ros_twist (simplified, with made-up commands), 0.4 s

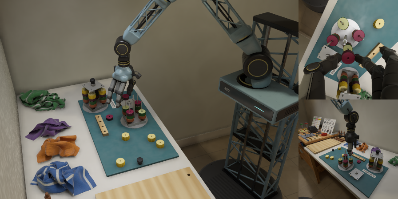R 564 -404 169, 1 1 -100, 94 35 1, 34, tips 0 -30 176, 30 94 176, 0 28 178, -30 99 175. Camera 1273 897 1104, -46 -70 -55, -83 55 0

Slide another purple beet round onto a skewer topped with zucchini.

twist: {linear: {x: -0.001, y: 0.001, z: -0.127}, angular: {x: 0.00, y: 0.00, z: 0.00}}
gripper: {position: 0.034}
thumb: {thumb_x: 0.000, thumb_y: -0.019, thumb_z: 0.005}
index: {index_x: 0.000, index_y: 0.000, index_z: 0.000}
middle: {middle_x: 0.000, middle_y: 0.027, middle_z: 0.007}
ring: {ring_x: 0.000, ring_y: 0.000, ring_z: 0.000}
